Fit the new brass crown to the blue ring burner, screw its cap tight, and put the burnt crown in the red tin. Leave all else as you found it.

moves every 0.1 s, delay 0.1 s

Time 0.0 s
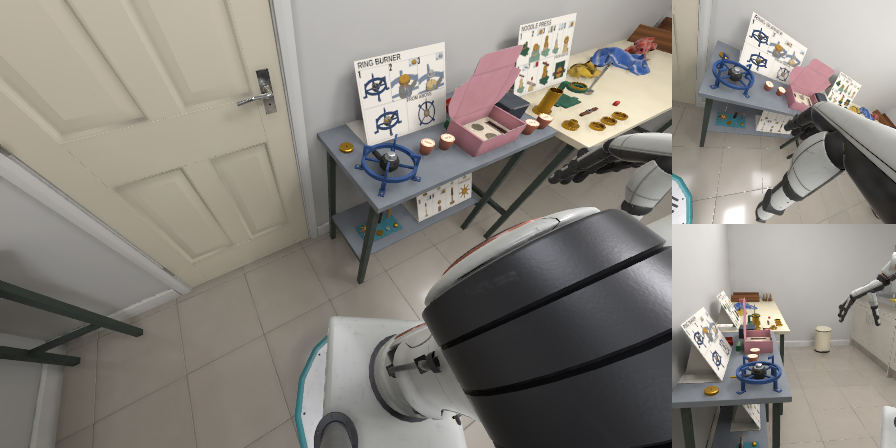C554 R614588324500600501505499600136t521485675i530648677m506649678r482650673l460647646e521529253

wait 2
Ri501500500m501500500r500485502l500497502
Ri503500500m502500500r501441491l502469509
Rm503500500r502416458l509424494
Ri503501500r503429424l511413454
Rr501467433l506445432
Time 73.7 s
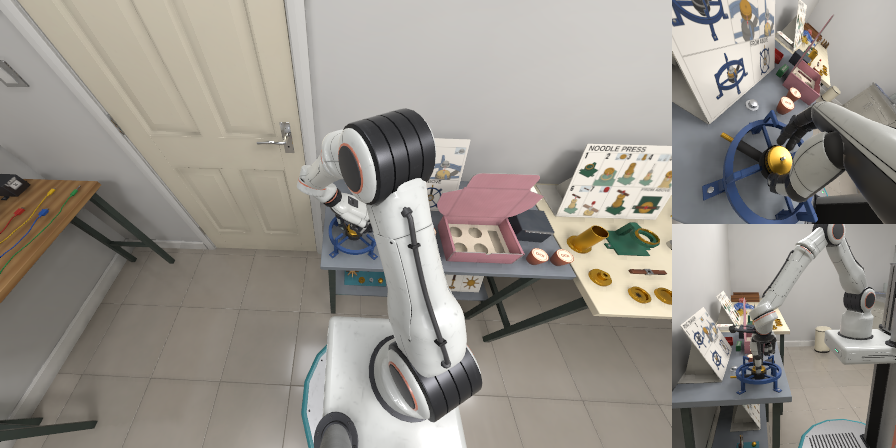C554 R512686379500600500600500494057t521527676i534604678m509606677r486561580l469559573e511549310

Rt501500500r500498506l501499504
R501498499r500496506l501498507
R501491499r500498505l501499506
R502482500
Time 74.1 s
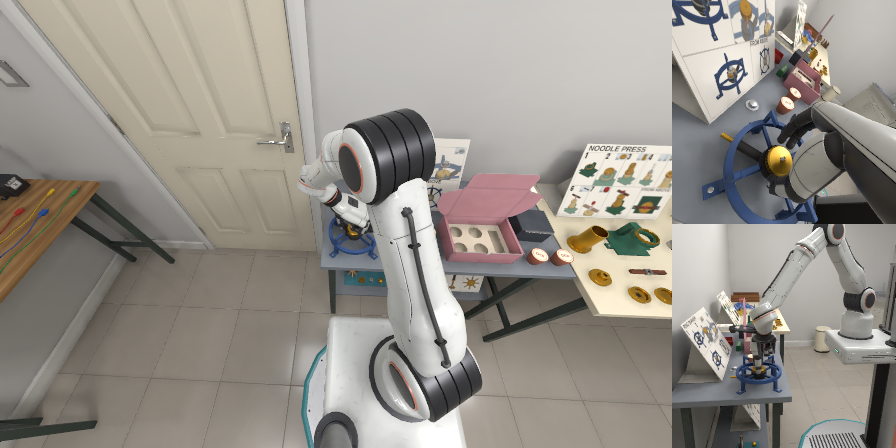C554 R512686379500600500600500494062t521525676i534608678m509608678r486558587l469557579e511549310

R508475504500501500500r500500503
R517473511500503500500t500502500i500498500m500498500r500501503l500500501
R528476521500505500500t500508500i500492500m500492500
R536482531500506499500t500511500i500489500m500489500
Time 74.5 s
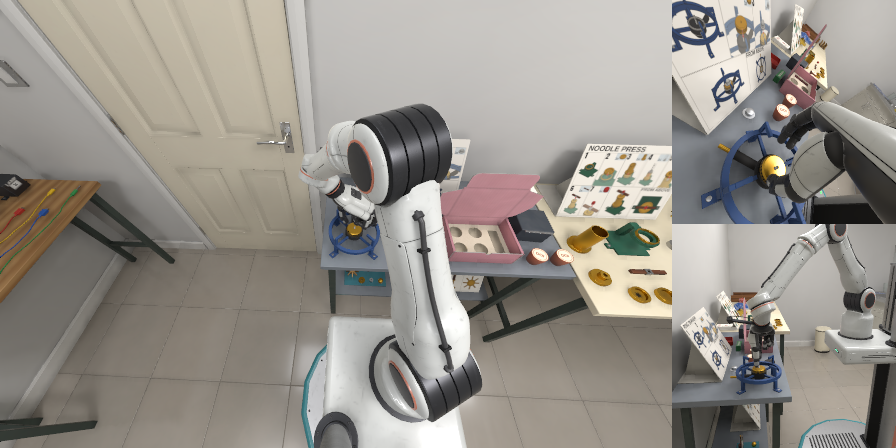C554 R515677382500600500600500493061t521525676i534607678m509608678r486556592l470556584e514546307

R538492537499505498500t500511500i500490500m500489500
R537501540499503497500t500502500i500499500m500499500
R536511536t500509498i499496499m500496499r500501497l501500498
R536519530501500498500t500501500i500498500m500498500r499500500l501500500
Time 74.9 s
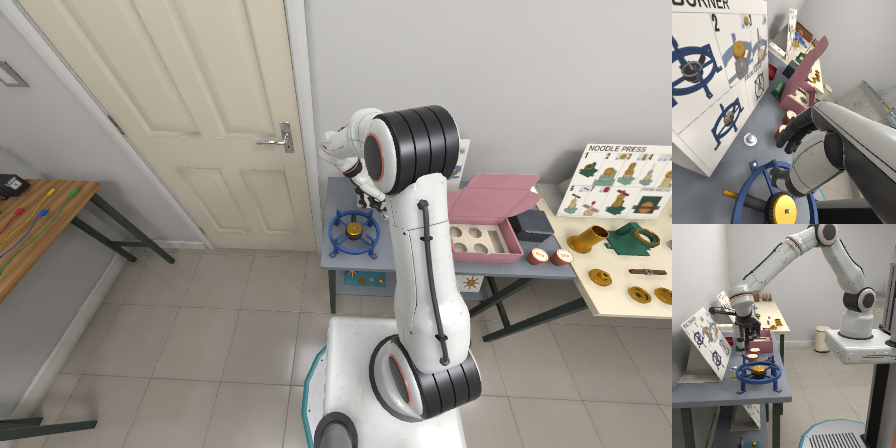C554 R531673397502600499599498486039t522536676i534596678m509596678r486557594l469556584e519551315

R533524520t500503500i500498500m500497500
R529526513t501510498i500494499m500494498r500500498l500500498
R521524506t500499500i500501500m500500501r500500501l500500501
R515522503t500506499i499497500m500497500r500500499l500500499
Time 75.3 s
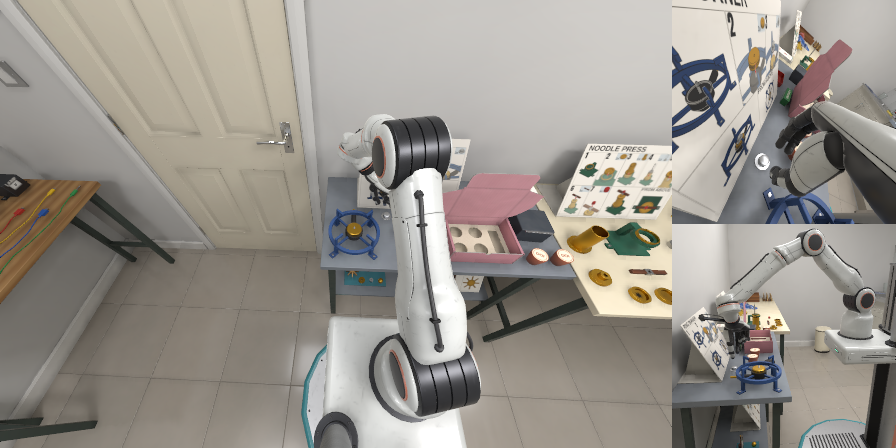C554 R545683407503600498599497486032t522541676i534594677m509594677r486557593l470556584e524559325

R508518501501499499500t499493502i500503501m500503502r500500502l500500502
R503512500
R500506499501500499500
R500503499m500501500
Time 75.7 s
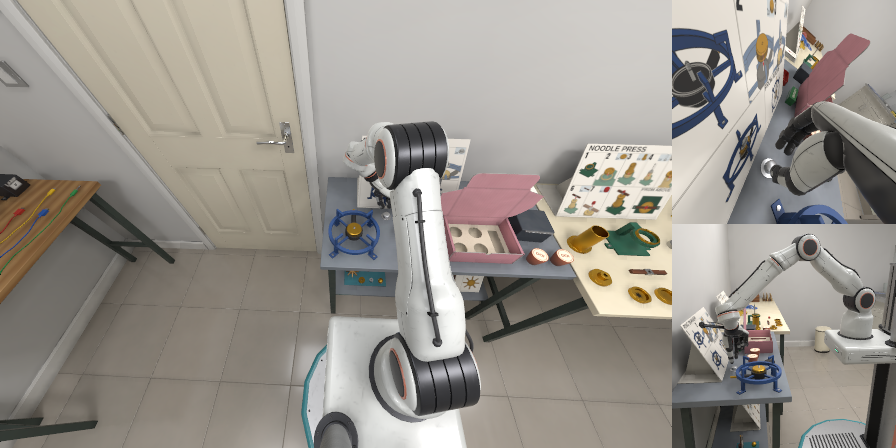C554 R549690408504600499599496486033t521540676i533594678m509594678r486557593l469556584e525563328

hold
hold
hold
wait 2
R499506498
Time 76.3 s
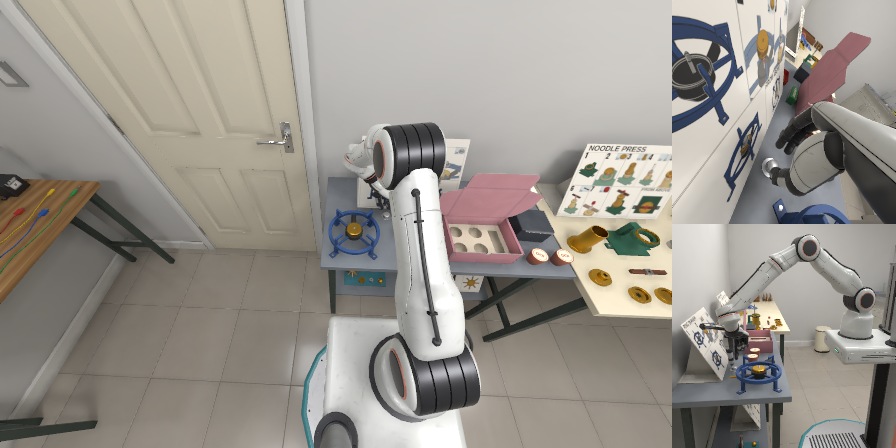C554 R549691408504600499599496486035t521538677i533594678m509595678r486557594l469556585e525564329

R498513497
R498517497
R499515498t500503500i500498500m500497500
R499512499t500506500i500496500m500495500
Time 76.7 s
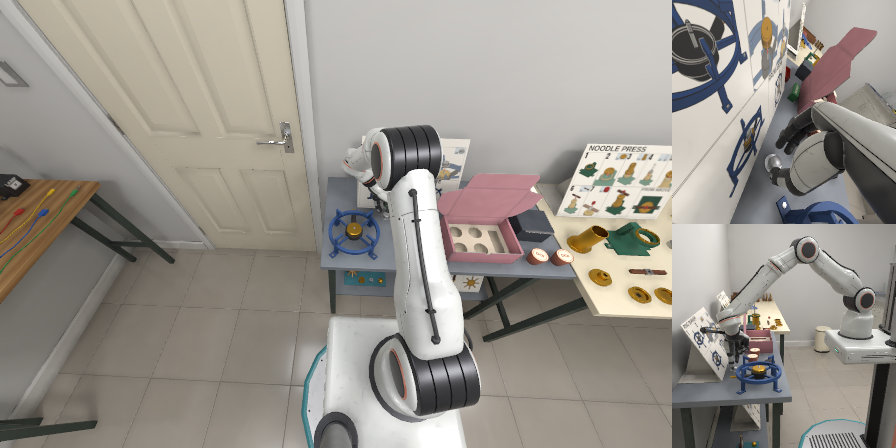C554 R548696408504600499599496486035t521538677i533594678m509595678r486557594l469556585e524566330

R500510499i500496500m500495500
R500506499t500505500i500496500m500494500
R501502499t500504500i500496500m500499500
Rt500504500i500496500
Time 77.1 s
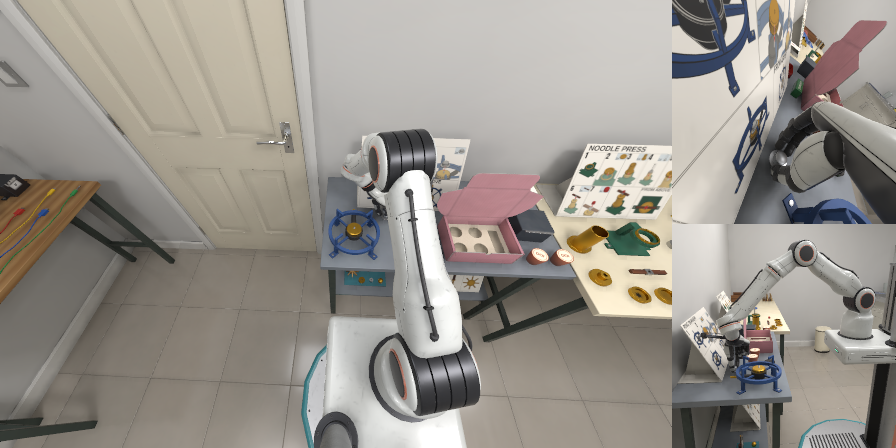C554 R548701408504600499599496486025t521544677i533590678m509589678r486557594l469556585e524569332

Rt500499500i500495500
Rt500499500i500495500
Rt500504499i500499500m500498499
Rt501513497i499497499m500494498r500500497l501500498
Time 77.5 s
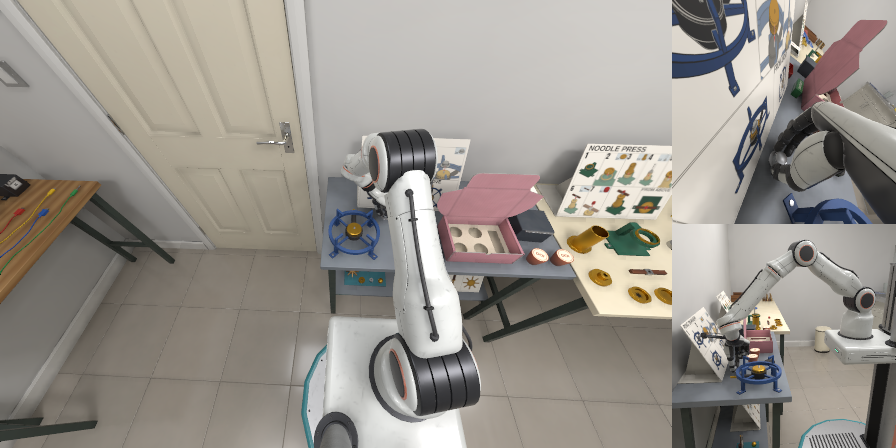C554 R548701408504600500599496486022t521545677i534585678m509589678r486557594l469556585e524569332

Rt502520494i499494497m500491496r500500496l501501496
Rt502518495i499493497m499492497r500500496
Ri499492497m499492497r500500496l501501496
Rt501512497i499493498m500494498
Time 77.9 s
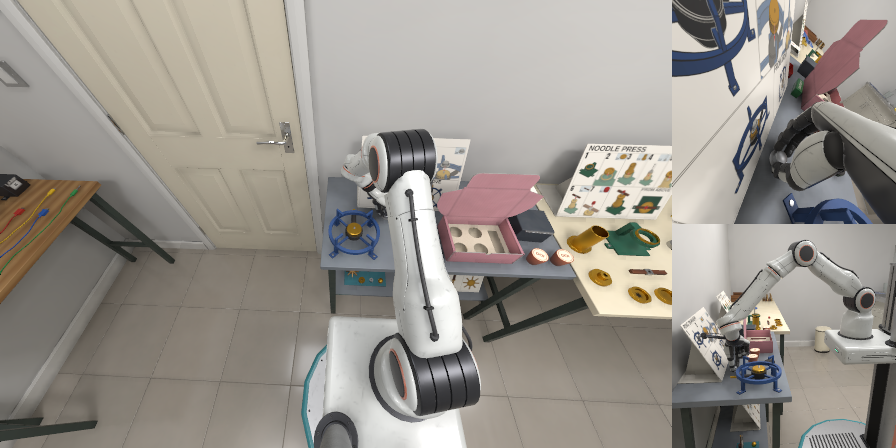C554 R548701408504600499599496486018t522548676i534587678m509588677r486557590l470557581e524569332

R500501499t500504499i499498499m501498499r500500501l500500501
Rt500499500i500501500m501501500
R500502499t500498500m500501500
Rt500502500i500499500m500499500r500500504l500499504
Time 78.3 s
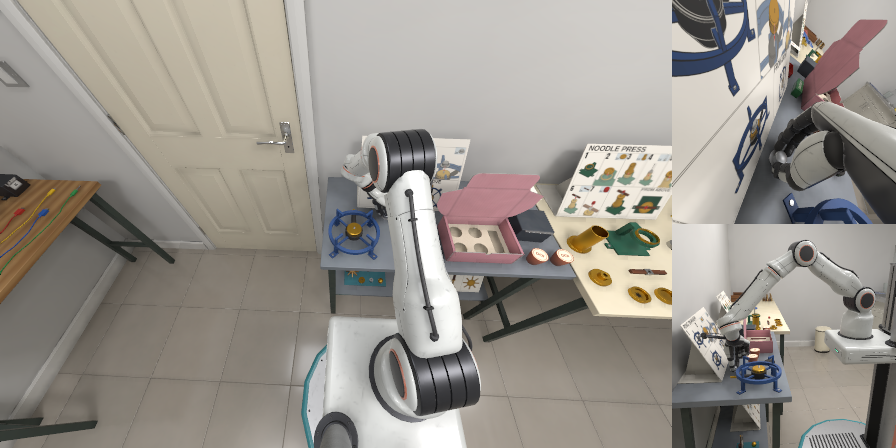C554 R548701408504600500599496486020t522547676i534588678m509589678r486557590l470557581e524569332

Rt501509498i499495499m499495499r500500501l501499501
Rt501517495i498491497m499492497r500501497l501500497
Rt502520494i498490497m499490496r500500496l501501496
Rt502519494r500500496l501501496
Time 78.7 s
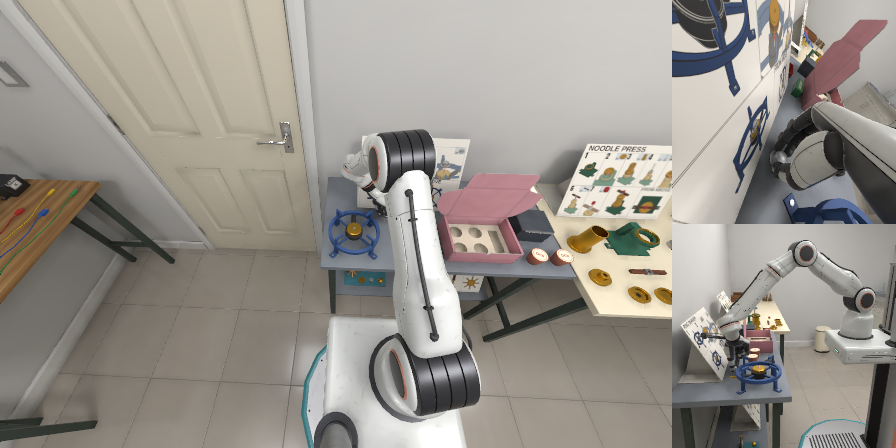C554 R548701408504600500599496486018t521549676i534587678m508588677r486557589l470556581e524569332

Rr500501496l501501497
Rr500501496l500501497
Rr499501496l500501497
Rr499501496l500501497
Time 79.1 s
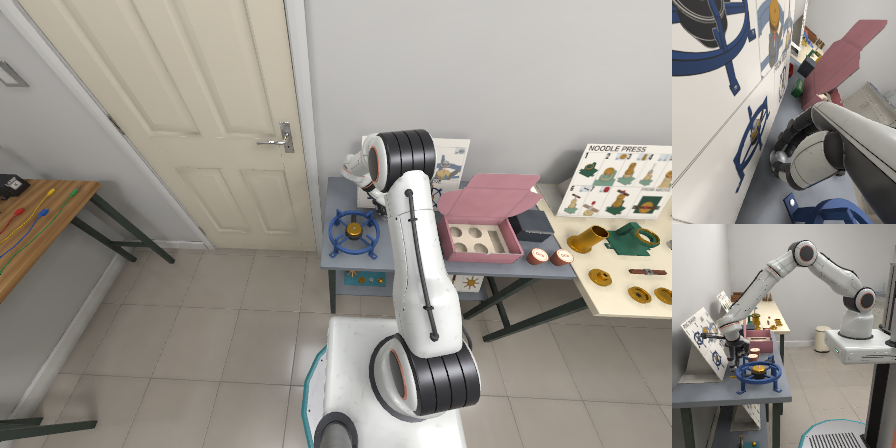C554 R548701408504600500599496486018t521549676i534587678m508588677r486558585l470558577e524569332

hold
Rr500501497l500501497
R501500498
R501494498r500502498
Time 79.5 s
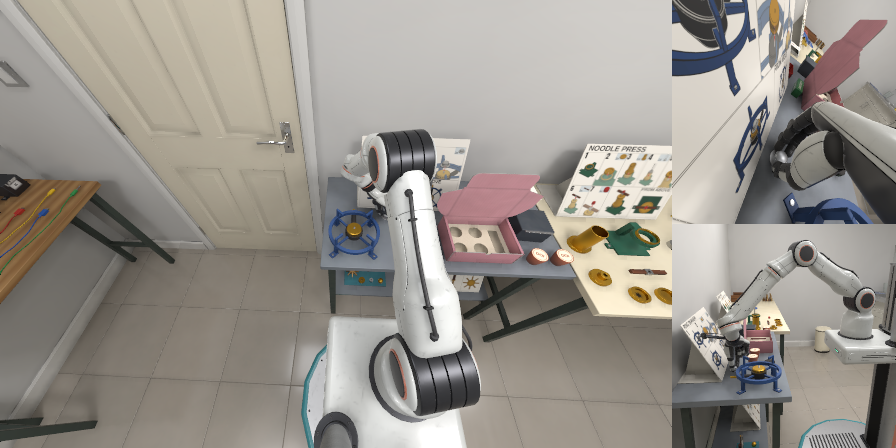C554 R548701408504600500599496486018t521549676i534587678m508588677r486559581l469559573e524569332

R501485498500499500500
R498473498500494500500
R495464496500488500500
R491457492500481500500
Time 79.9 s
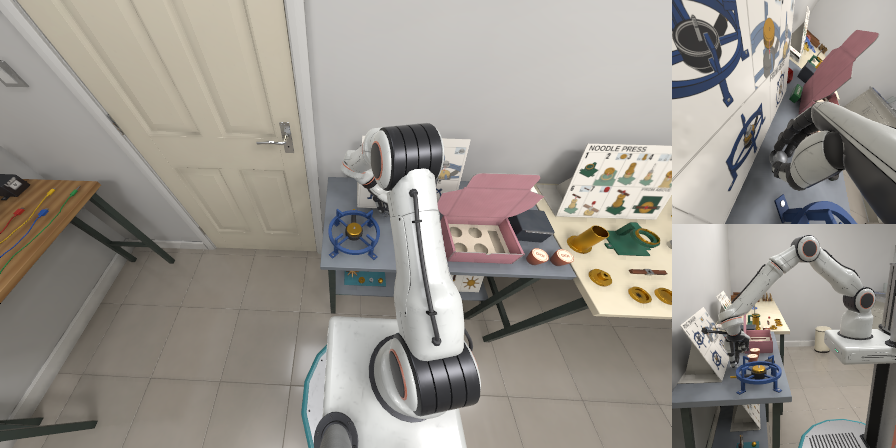C554 R547693407504600500600496492018t522549676i534587678m508588677r486560580l469559572e524564329

R488453488500476500500
R483454483499473500500
R477458479499469500500
R468470473500467500500
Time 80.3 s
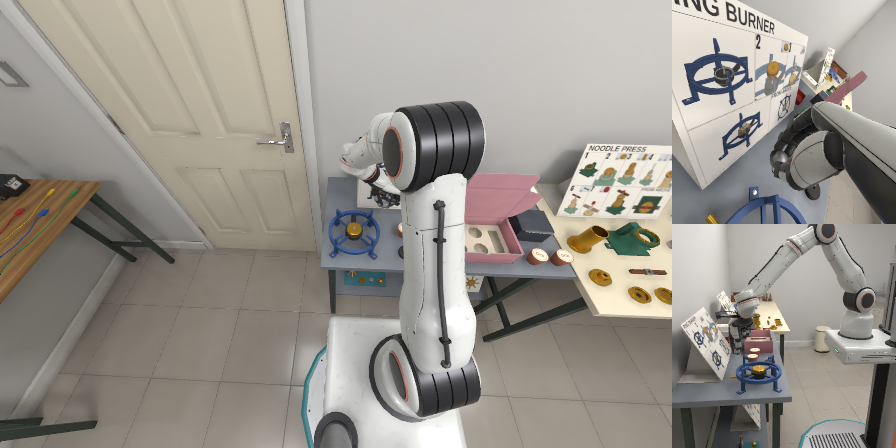C554 R541674402504600501595496530017t522549676i534587678m508588677r486560580l469559572e525547312

R462484468500467500500
R460497467499468501500
R462505469499470501500
R466510472499473501500
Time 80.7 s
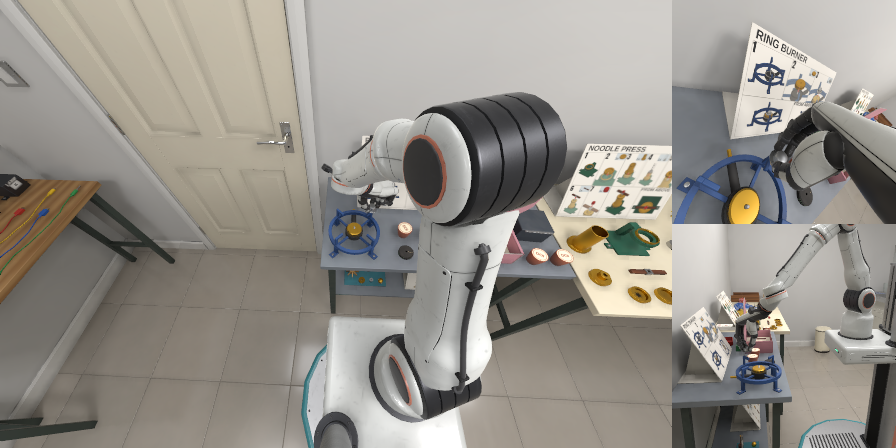C554 R525669389504600503570495572017t522549676i534587678m508588677r486560580l469559572e526535291

R472511476500477501500
R479513482500483502500
R485513487499488502500
R492513493
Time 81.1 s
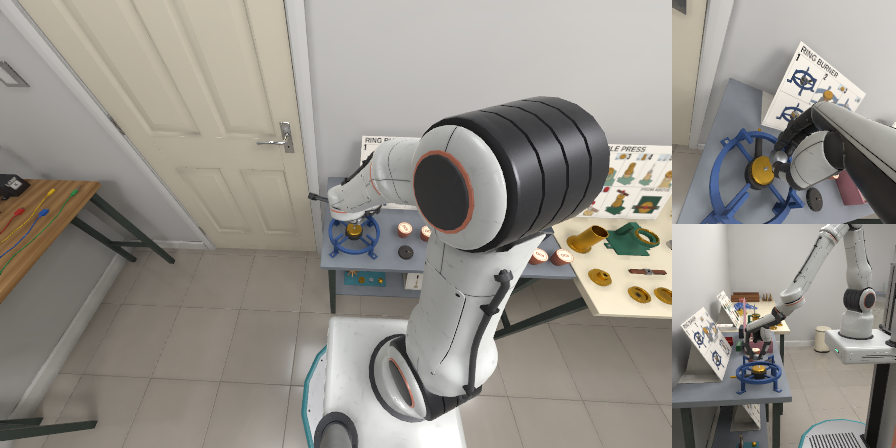C554 R513674380503600504544495590017t522549676i534587678m508588677r486560580l469559572e526532284

R498511498
R501507499500500501500
R501502500
hold
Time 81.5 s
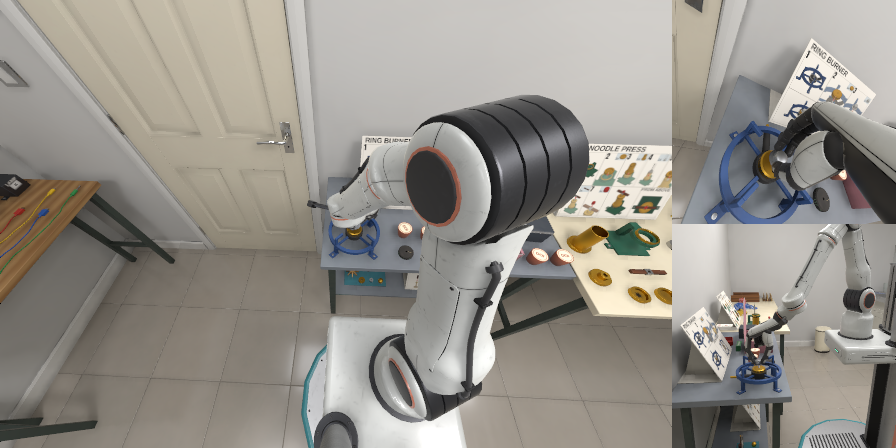C554 R512678378502600504541496591017t522549676i534587678m508588677r486560580l469559572e525533286

hold
Rt501517494i498489496m500492497r499501499
hold
hold
R501500499
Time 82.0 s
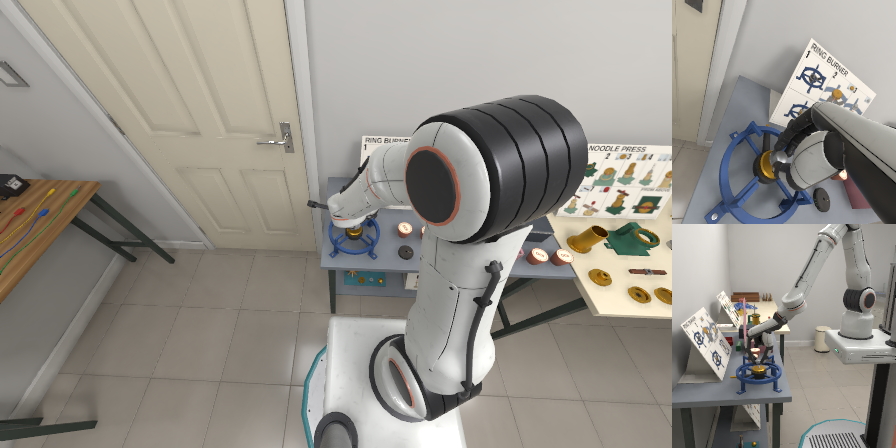C554 R512678379502600504541496591018t521549676i534587678m508588677r485561579l469559572e525533286

R501502498
R501504498
R500504498
R500504499
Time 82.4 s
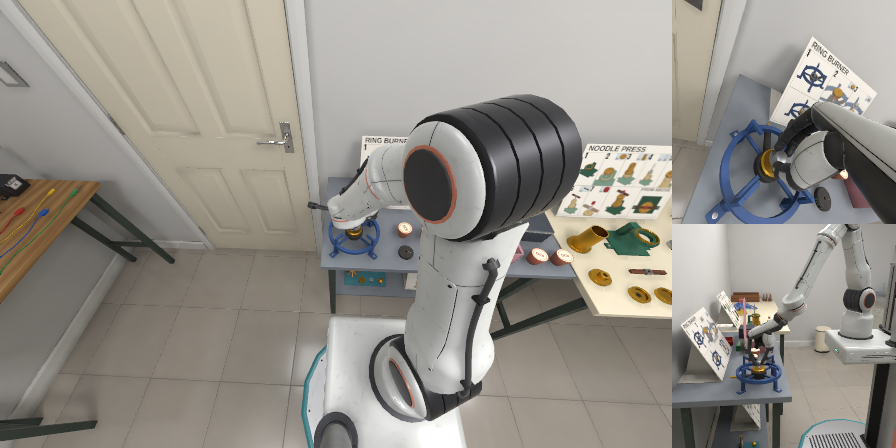C554 R512679378502600504541496591018t521549676i534587678m508588677r485561579l469559572e525533287

R501504499
R501504499
R501503499
R501502500
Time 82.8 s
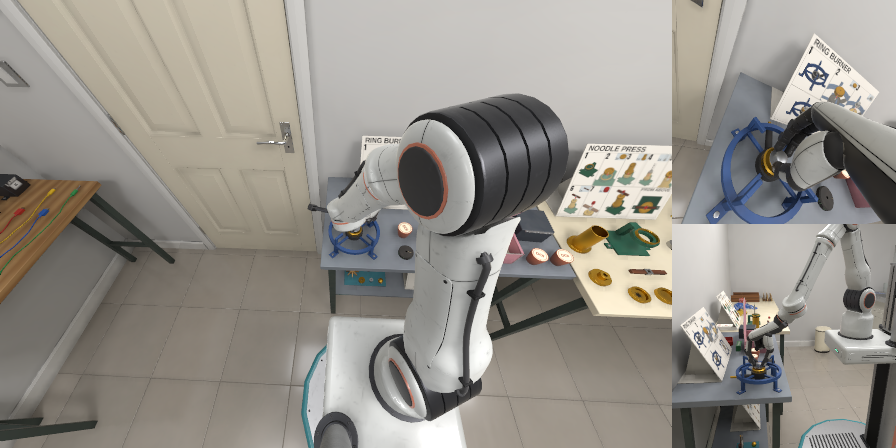C554 R512681378502600504541496591017t521548676i534586677m508588677r485561579l469559572e524534288

hold
Rt501519495i498492498
hold
hold
R501502500500508500500t502521493i499491497m500492497r500501500
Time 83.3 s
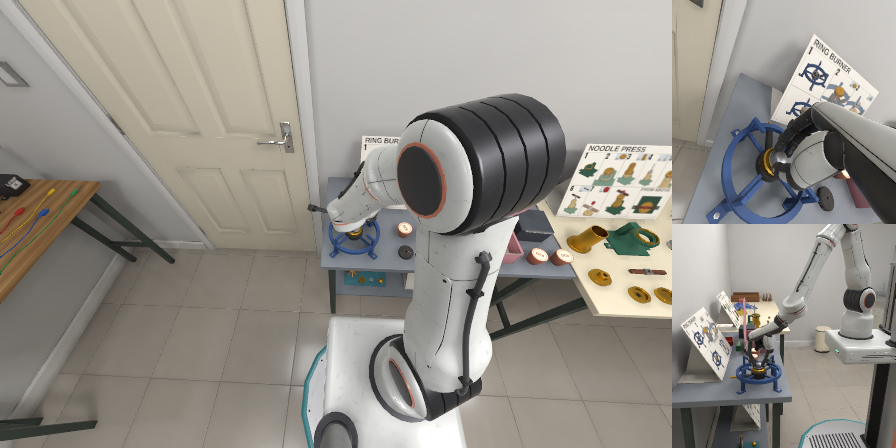C554 R512681378502600504541495591017t521548676i533586677m508587677r485561579l469559572e524534289

R501502501500518500500t502522493
R501501503500532500500
R502501503500544500500i498491497
R502501503499551500500
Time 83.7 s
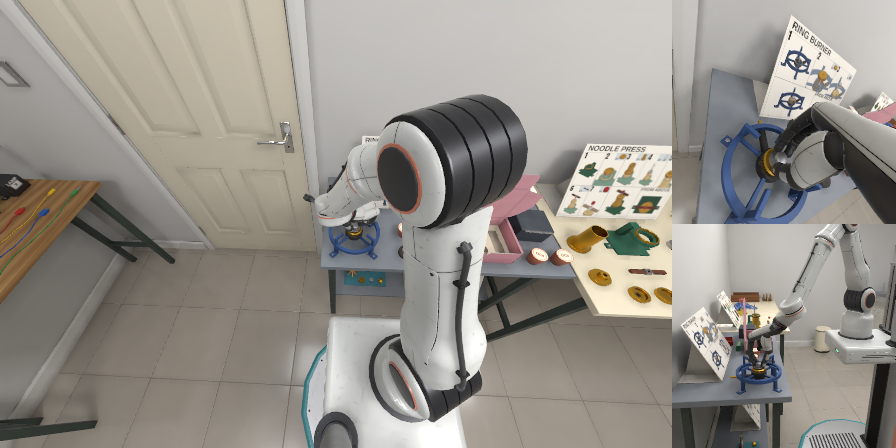C554 R512682379502600504570495571017t520547677i534584677m509587677r486561579l469559572e520536292

R502502502499553500500
R502502501499553500500
R502502501499554500500
R503502500499553500500t505522493i498493498
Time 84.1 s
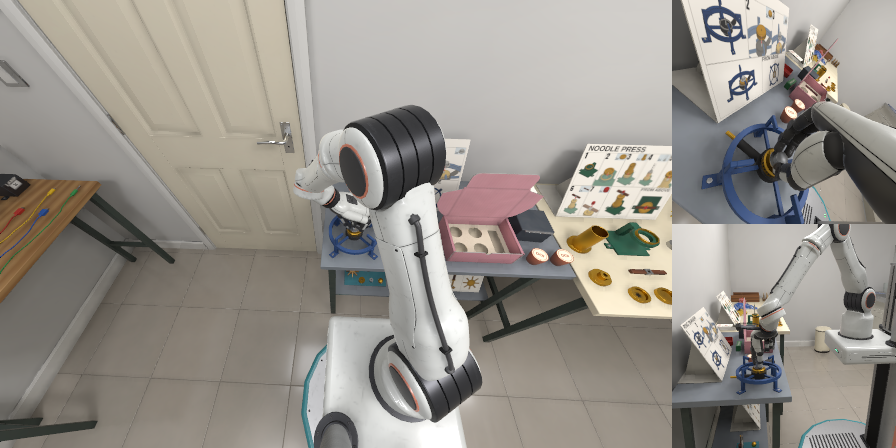C554 R512682379504600501600496500017t519547677i533584677m509587677r486561579l469559572e511546305

R504502499499553500500
R504502498499552501500
R504502498499554501500
R504502497500553501500
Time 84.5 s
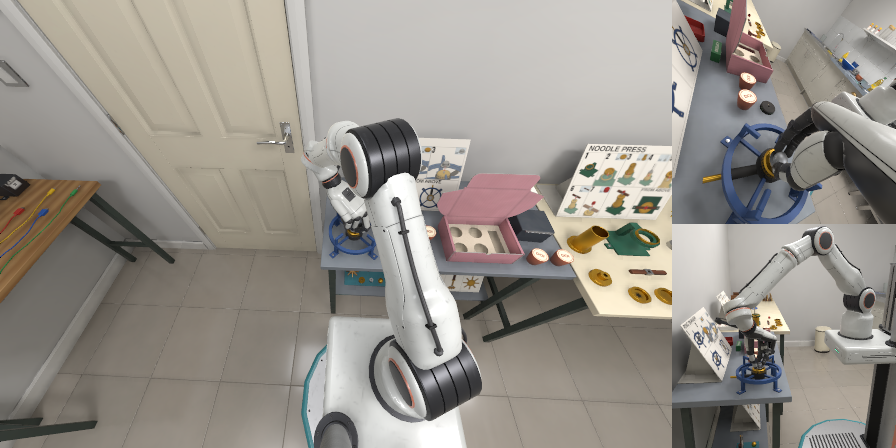C554 R512682379504600498571496429017t520548677i533585677m509587677r486561579l469559572e512558320

R504502497500554501500
R504502496500553501500
R504502496500552502500t503518494i499493498m500494498
R504502496500541502500t501507498i500498499m500498499
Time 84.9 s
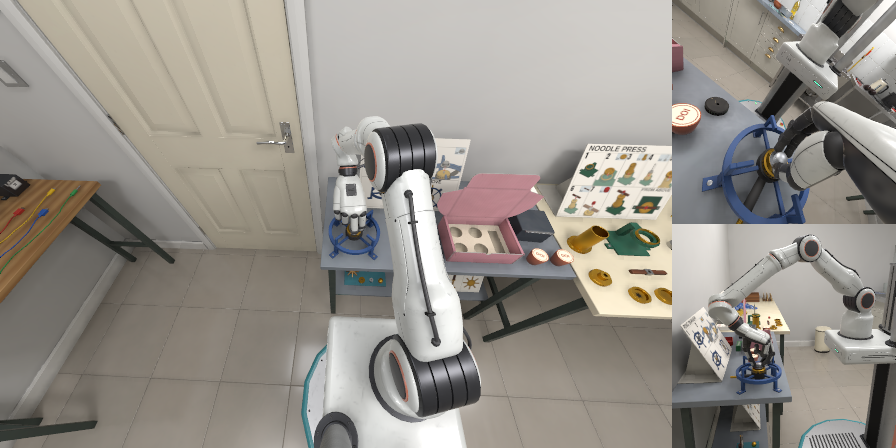C554 R512682379502600496499496400017t520547677i533585677m509587677r486561579l469559572e521564328

R503502496500528502500t501500500i500501500m500501500
R502501497500507501500t501499500i500502500m500501500
R501500498500487501500t502499500i500504500m500502500
R500499499500469501500t502499500i500504500m500503500
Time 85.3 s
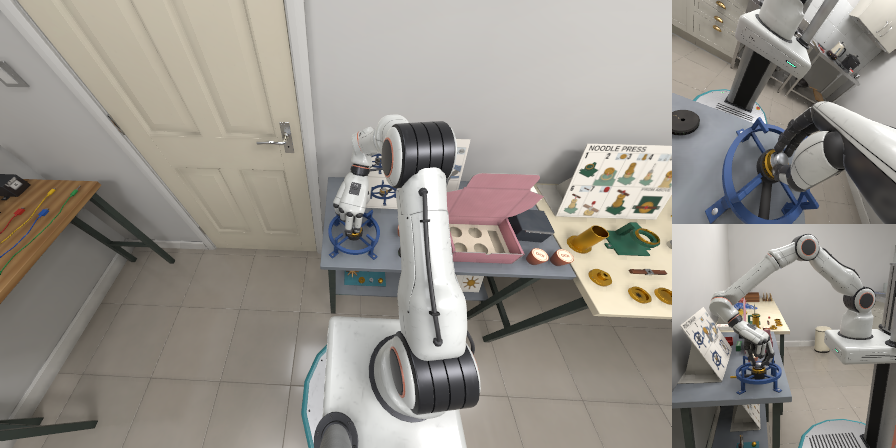C554 R513682379499600496471496404021t519544677i533585677m508588677r486561579l469559572e528563328

R499498499500456501500t501498499m500504500
R497497500500450500500m500502500
R497496500500448499500m500499500
R498496500500448498500
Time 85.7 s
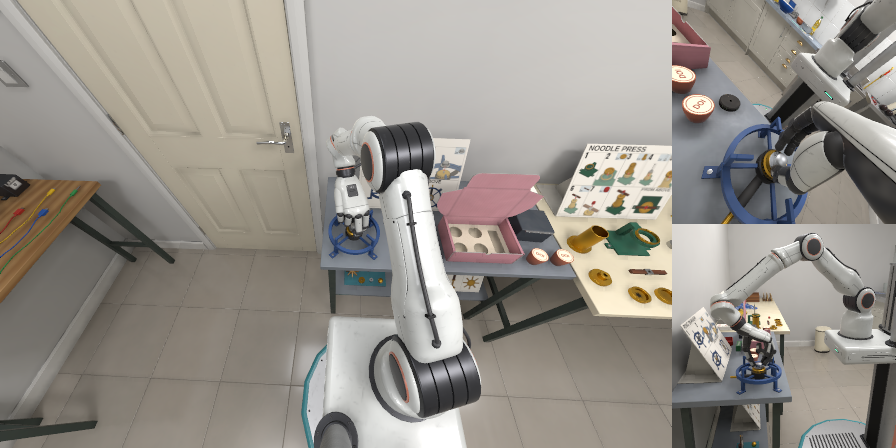C554 R512681379500600496535497406027t521542676i533589677m508592677r486561579l469559572e520563327

R498497500500448498500
R498498499500448499500t500499500r500499501l500499501
R499498499500449499500t500499501i500501501m500501501r501496504l500498505
R499498499500448499500i501502501r501497509l500498504
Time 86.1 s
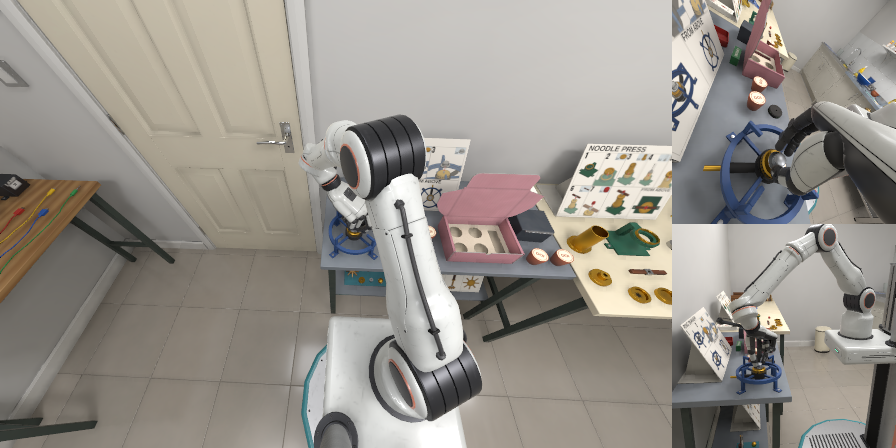C554 R512681379503600498590497457027t520542676i533589677m508590677r486560580l469559573e511555317

R498499499500448499500t501501501i501501501m500500501r500498513l501497511
R499499498501448499500t501506500i501496500m500496500l502498509
R500499498501449499500t501506500i500495500m500495500
R500500497501448500500t500503500i500494500m500495500r500500501
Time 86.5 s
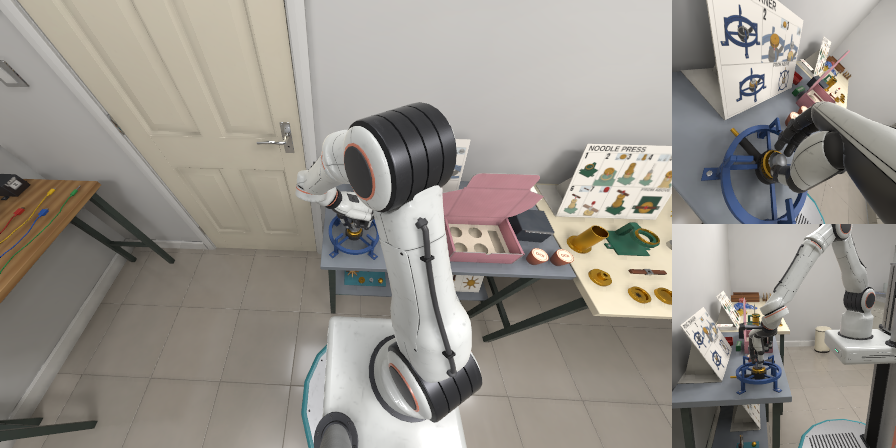C554 R512681379504600501594496533024t521543677i534588678m508589678r486557593l470555584e512544303

R500501496500450500500t499501499i500495500m500495500
R501501495500460500500i500495500m501500500
R501500496501473501500i500494500
R500500497501486501500t500505499i499498499m500498499
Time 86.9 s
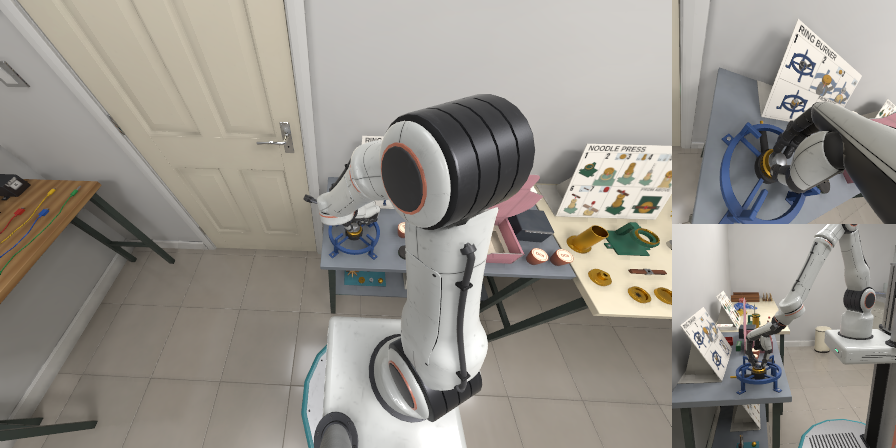C554 R512681379503600503555496584021t522543677i534583679m509586678r486557594l470555585e521536291

Rt501513497i498495497m499492497r500500497l500501497
R500500498500499500500t502521494i498491495m499488495r500500496l501500496
Rt502522493i498488496m499487495r500500496l501500496
Rr500500496l501501496
